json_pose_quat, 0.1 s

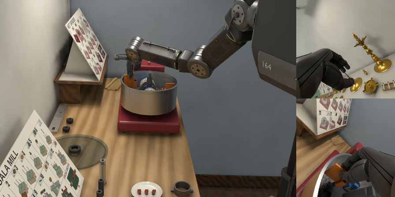R 196 -790 217, -5 -11 -99, -33 -94 12, 0, tips 13 33 105, 20 44 106, 7 44 105, -9 36 47, -18 35 43. L 501 309 304, 58 0 -82, -82 0 -58, 22, tips 12 -22 104, 18 -57 106, 3 -57 106, -11 -58 102, -23 -59 92. Base. Camera 801 633 795, -40 -82 -40, -91 42 5
{"right": {"position": [0.196, -0.790, 0.217], "rotation": [0.056, 0.984, -0.170, -0.014], "gripper": 0.000, "thumb": [0.013, 0.033, 0.105], "index": [0.020, 0.044, 0.106], "middle": [0.007, 0.044, 0.105], "ring": [-0.009, 0.036, 0.047], "little": [-0.018, 0.035, 0.043]}, "left": {"position": [0.501, 0.309, 0.304], "rotation": [0.215, -0.674, 0.674, -0.212], "gripper": 0.022, "thumb": [0.012, -0.022, 0.104], "index": [0.018, -0.057, 0.106], "middle": [0.003, -0.057, 0.106], "ring": [-0.011, -0.058, 0.102], "little": [-0.023, -0.059, 0.092]}, "base": [0.000, 0.000, 0.000]}

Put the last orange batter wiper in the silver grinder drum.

{"right": {"position": [0.199, -0.791, 0.211], "rotation": [0.042, 0.981, -0.187, -0.012], "thumb": [0.016, 0.051, 0.097], "index": [0.018, 0.034, 0.102], "middle": [0.005, 0.035, 0.100], "ring": [-0.009, 0.035, 0.047]}, "left": {"index": [0.018, -0.056, 0.106]}}
